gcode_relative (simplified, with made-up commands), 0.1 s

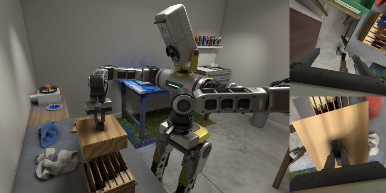R 474 -112 250, 0 0 -100, 98 -18 0, 18. L 400 280 281, 0 0 -100, 0 -100 0, 110. Base. Camera 737 530 650, -59 -72 -35, -78 62 4

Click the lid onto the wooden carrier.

T1 G91 G1 X6.0 Y21.5 Z0.6 A0.0 B0.0 C0.0 S0.0
